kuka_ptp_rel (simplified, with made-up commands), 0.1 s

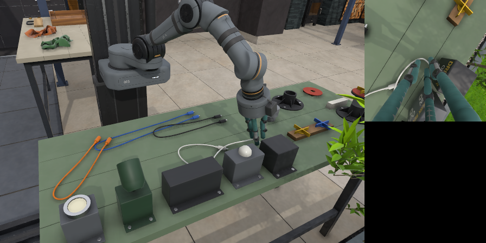R joints -24 4 48 79 9 58 1, 619 314 872, -1 34 -94, 22 92 33, 28. Torso joints 715. Base. Camera 1127 -250 1391, -74 38 -55, 44 90 4

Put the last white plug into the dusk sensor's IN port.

PTP_REL {A1 1.22, A2 -2.03, A3 0.67, A4 -2.80, A5 -3.90, A6 5.08, A7 -6.38}
